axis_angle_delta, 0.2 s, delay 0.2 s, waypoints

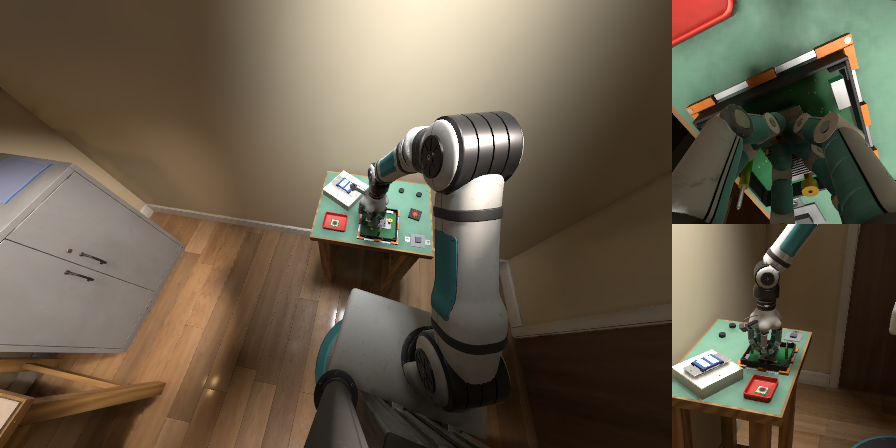R 529 228 53, 1 0 -100, 34 -94 0, 11, tips 0 -12 146, 7 2 143, 3 10 145, -12 13 147, -8 -13 144. Camera 8 210 834, 48 16 -86, 31 -95 0

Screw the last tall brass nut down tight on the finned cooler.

position: -0.2 0.1 0.1; rotation: -0.20 0.42 0.89 0.6; gripper: 0.0; thumb: 0.0 1.1 -0.6; index: -1.2 -0.1 -0.7; middle: -0.6 -1.4 -0.9; ring: 1.4 -1.6 -1.2; little: 1.0 1.5 -0.8
